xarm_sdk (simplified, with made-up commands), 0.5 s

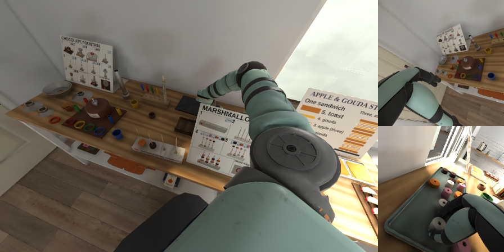R 423 -584 26, 18 -28 -94, -83 -56 0, 19, tips 13 24 104, 18 55 105, 4 56 105. L 414 145 519, 0 0 -100, -100 0 0, 81, tips 13 10 103, 18 -89 104, 3 -90 105. Base. Head -39 47. Camera 108 -51 606, 46 -43 -78, -62 -78 6
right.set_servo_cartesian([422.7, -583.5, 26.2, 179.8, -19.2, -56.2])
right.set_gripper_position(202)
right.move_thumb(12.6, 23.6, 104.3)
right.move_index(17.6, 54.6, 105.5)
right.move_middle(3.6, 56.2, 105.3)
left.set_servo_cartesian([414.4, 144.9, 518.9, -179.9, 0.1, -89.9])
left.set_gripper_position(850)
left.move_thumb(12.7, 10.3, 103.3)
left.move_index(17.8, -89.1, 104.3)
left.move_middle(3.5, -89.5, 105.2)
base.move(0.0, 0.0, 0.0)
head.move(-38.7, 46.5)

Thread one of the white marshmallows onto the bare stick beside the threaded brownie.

right.set_servo_cartesian([463.1, -551.5, 73.6, 179.9, -19.3, -56.2])
right.set_gripper_position(31)
right.move_thumb(12.7, 30.5, 102.9)
right.move_index(17.6, 49.8, 104.7)
right.move_middle(3.6, 52.6, 104.5)
left.set_servo_cartesian([414.1, 144.4, 519.0, -179.9, 0.0, -89.9])
base.move(-0.1, -0.2, 0.0)
